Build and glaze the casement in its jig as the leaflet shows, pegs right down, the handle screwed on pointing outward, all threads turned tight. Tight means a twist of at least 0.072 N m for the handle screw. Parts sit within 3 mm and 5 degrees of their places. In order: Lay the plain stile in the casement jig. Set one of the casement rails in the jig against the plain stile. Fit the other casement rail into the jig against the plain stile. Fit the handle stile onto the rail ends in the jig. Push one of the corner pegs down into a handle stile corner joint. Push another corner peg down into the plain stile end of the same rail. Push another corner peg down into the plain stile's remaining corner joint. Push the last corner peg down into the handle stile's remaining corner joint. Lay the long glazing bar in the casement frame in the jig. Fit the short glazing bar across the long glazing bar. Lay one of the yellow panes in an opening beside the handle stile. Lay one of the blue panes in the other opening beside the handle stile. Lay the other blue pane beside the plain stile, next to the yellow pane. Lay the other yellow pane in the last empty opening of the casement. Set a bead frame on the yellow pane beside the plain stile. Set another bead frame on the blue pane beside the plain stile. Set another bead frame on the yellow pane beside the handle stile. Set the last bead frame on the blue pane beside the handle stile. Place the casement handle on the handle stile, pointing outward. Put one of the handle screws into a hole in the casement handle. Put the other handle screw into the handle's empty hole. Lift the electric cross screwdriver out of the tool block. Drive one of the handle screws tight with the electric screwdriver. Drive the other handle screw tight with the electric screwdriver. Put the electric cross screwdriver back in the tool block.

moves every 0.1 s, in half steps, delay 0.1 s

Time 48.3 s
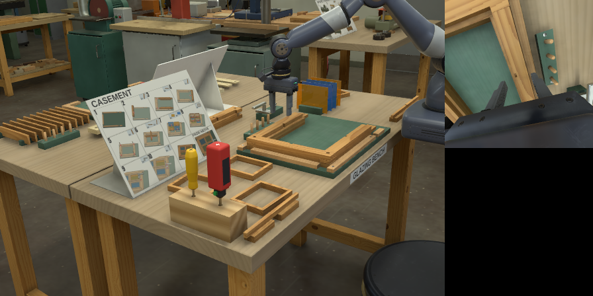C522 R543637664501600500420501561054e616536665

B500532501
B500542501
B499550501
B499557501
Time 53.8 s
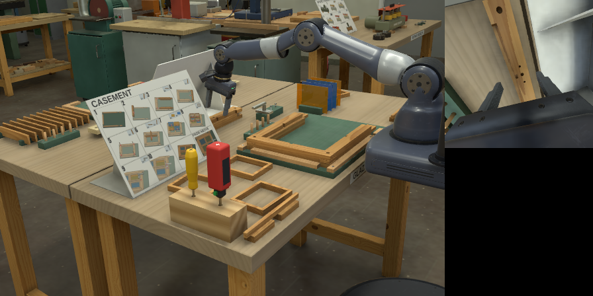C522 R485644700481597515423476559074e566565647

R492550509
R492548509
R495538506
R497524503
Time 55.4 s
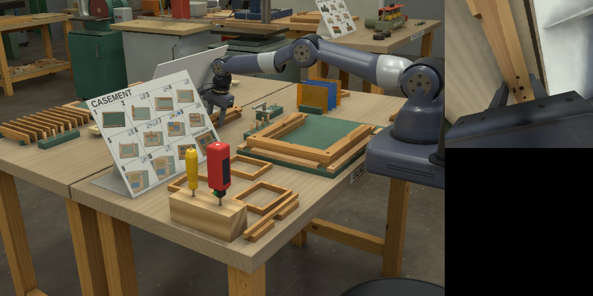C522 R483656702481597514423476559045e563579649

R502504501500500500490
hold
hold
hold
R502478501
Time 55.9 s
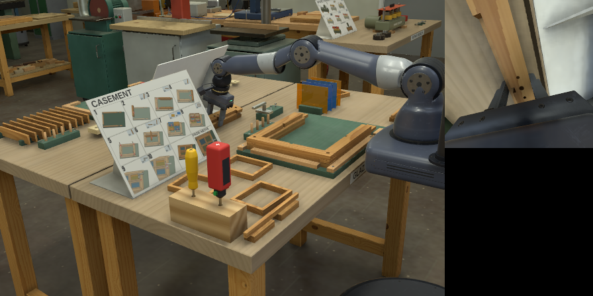C522 R483656702481597514422476559045e563579649

R502448501
R502408499
R506388498
R514398498498504501500
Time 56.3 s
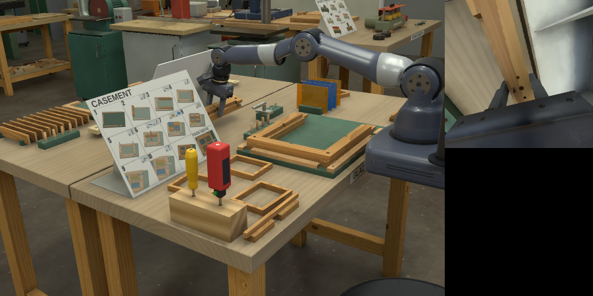C522 R483644702481597515423476559045e564573648

R530424497496510501500
R557458494494520500500
R583478490492530500500
R606494485490540501500
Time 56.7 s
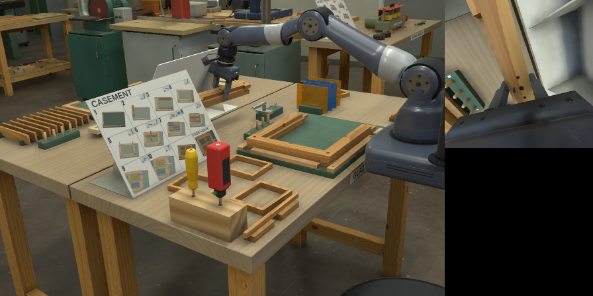C522 R492630701482598513430478568045e570557647

R624496482487546500500
R630496482487546498500
R630498482489548497500
R633498484489550497500
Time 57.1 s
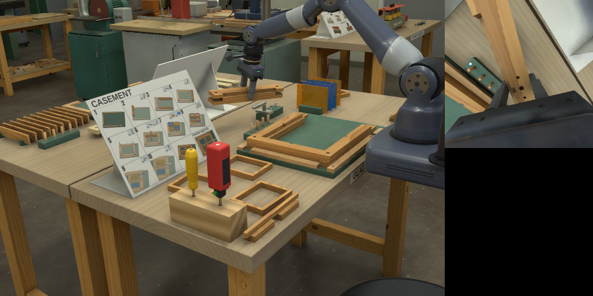C522 R518630697486599510457485589045e584536644

R631498484489548497500
R631498484489548497500
R628498483491548497500
R628500483490548495500
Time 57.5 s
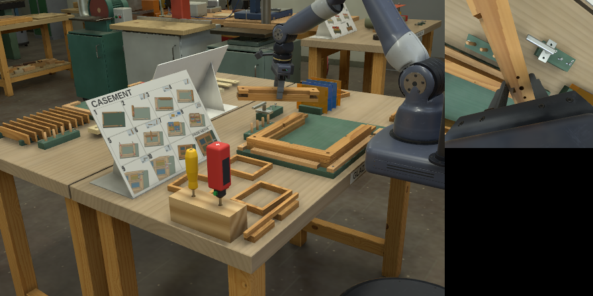C522 R546629694490599507493493600045e598522641

R628498483492548494500
R628498483492548494500
R628498483492548494500
R625498484494548493500
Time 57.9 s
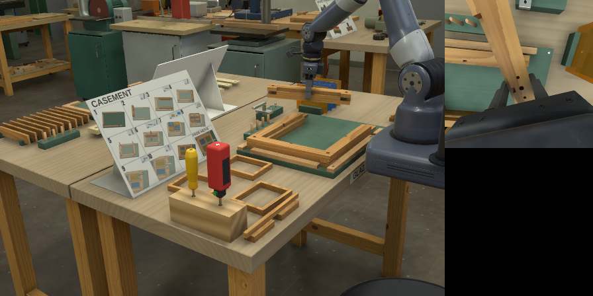C522 R574630690495600503530498595045e612514637

R619500486494546493500
R595514489496536495500
R565530493497524497500
R537550498497512497500
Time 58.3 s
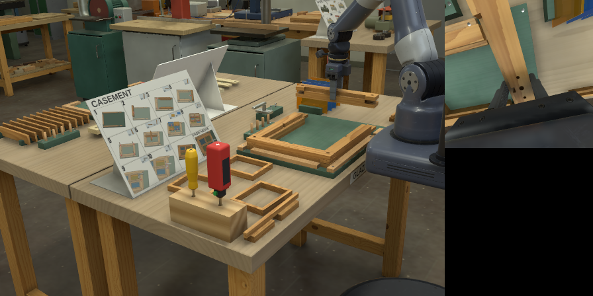C522 R597632687499600500557500582045e622510634

R515560500499504498500
R504552499
R500532500
R500514500
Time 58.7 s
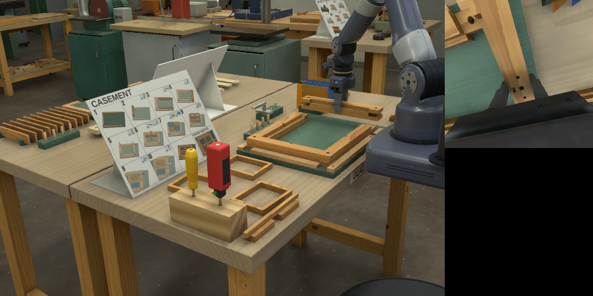C522 R600643686500600500560500580045e620514642

hold
R501498498
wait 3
R500498500
hold
R500498500
R500498500
hold
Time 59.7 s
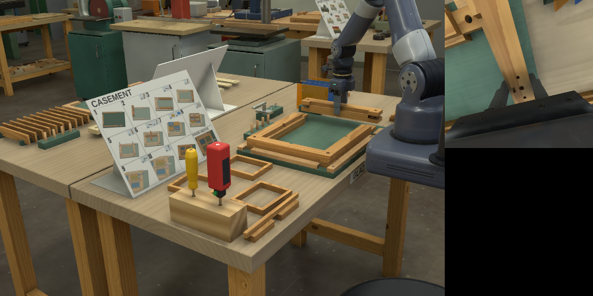C522 R600645686500600500560500580045e619515644

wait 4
R501510498
R501522496
R501528496
R499524498
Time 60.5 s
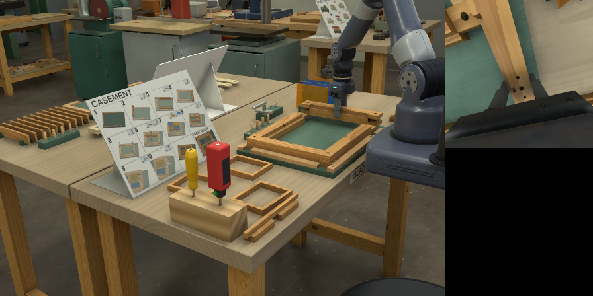C522 R600648686500600500560500580045e618517645

R500520500
R499516498
R498508494
R495502489
